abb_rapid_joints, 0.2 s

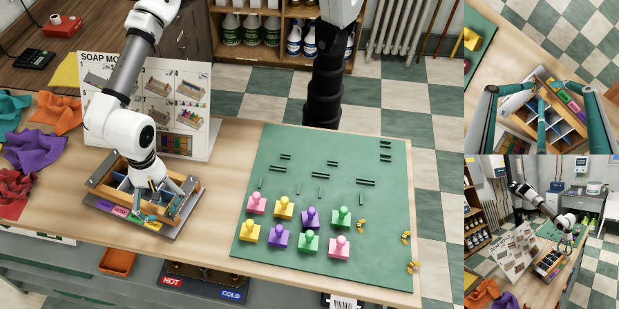R joints 42 115 -94 58 -44 63 -107, 89 -860 88, -1 0 -100, -79 -61 0, 42, tips 0 -26 199, 25 14 199, -25 14 199. Torso joints 397. Base. Camera 623 -1063 914, -49 42 -76, 70 71 -6
MoveAbsJ [42.4,114.9,-94.4,58.2,-43.5,63.1,-106.9], vmax, fine, tool0;
g_MoveTo 42.3;
Set_thumb [0.0,-25.8,198.8];
Set_index [24.5,14.2,199.3];
Set_middle [-24.8,13.9,199.4];
Set_torso [397.5];
Set_base [0.0,0.0,0.0];

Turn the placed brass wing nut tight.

MoveAbsJ [44.3,113.2,-97.7,52.7,-40.9,64.3,-111.0], vmax, fine, tool0;
g_MoveTo 45.2;
Set_thumb [0.0,-30.5,199.6];
Set_index [24.6,14.6,199.3];
Set_middle [-24.9,13.9,199.3];
Set_base [0.1,-0.1,0.0];
